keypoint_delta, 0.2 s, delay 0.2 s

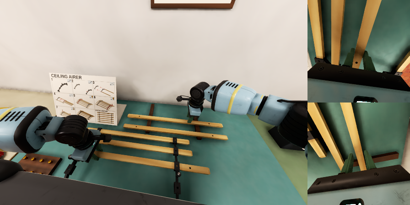R 215 502 382, -1 100 0, 14 0 99, 32. L -256 497 175, 1 100 -1, -13 -1 -99, 26. Base. Head 8 44. Camera 564, 0 69 72, 100 0 0

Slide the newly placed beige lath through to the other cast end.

R500509500 L491500501504500526497500474 E501500
